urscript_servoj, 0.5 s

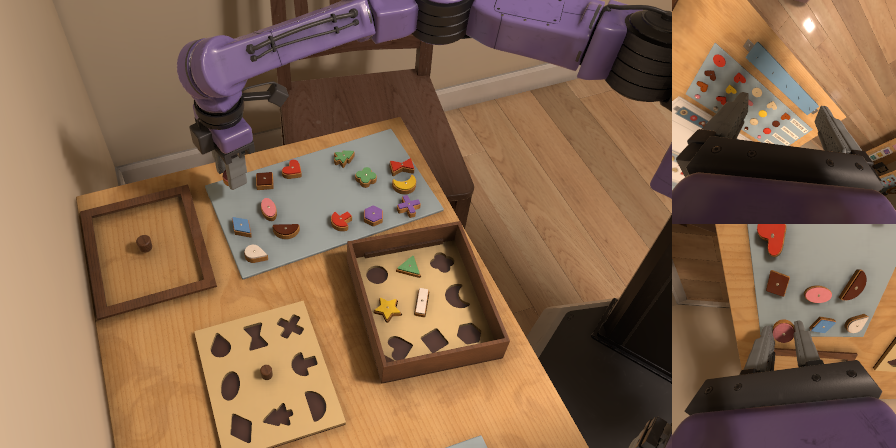R joints 101 81 74 54 -52 -105 25, 430 -707 868, 0 0 -100, 34 94 0, 30. L joints 132 -9 36 53 9 -99 65, 581 5 1028, 0 0 -100, 0 100 0, 94. Torso joints 669. Base. Camera 921 -141 1694, -49 -36 -80, -59 80 0
servoj([1.7624, 1.4059, 1.2967, 0.9343, -0.9135, -1.8371, 0.4438]) # right
rq_move(174) # right
servoj([2.2964, -0.1512, 0.6353, 0.9283, 0.1514, -1.7219, 1.1270]) # left
rq_move(0) # left
set_torso([0.669])
set_base([0.000, 0.000, 0.0000])

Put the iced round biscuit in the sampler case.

servoj([1.8123, 1.4412, 1.3072, 1.0243, -0.9188, -1.9032, 0.5456]) # right
rq_move(188) # right
servoj([2.2993, -0.1490, 0.6355, 0.9336, 0.1501, -1.7185, 1.1258]) # left
